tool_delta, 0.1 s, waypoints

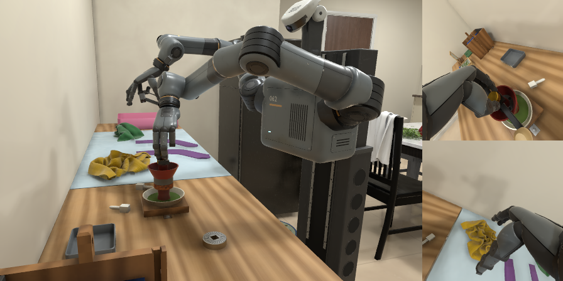R -247 116 1161, 1 100 0, -100 1 0, 96, tips 17 -13 122, 29 106 123, 6 107 125, -13 40 67. L -141 237 873, 1 100 1, -2 -1 100, 20, tips 15 -29 123, 25 -65 124, 6 -65 124, -14 -43 56. Base. Camera 1204, 0 22 98, 100 -1 0

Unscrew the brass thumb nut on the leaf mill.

R501500500t500500500r500500500 L501500499500500488486t501495498i500503499m500503499r500500500 B500500500
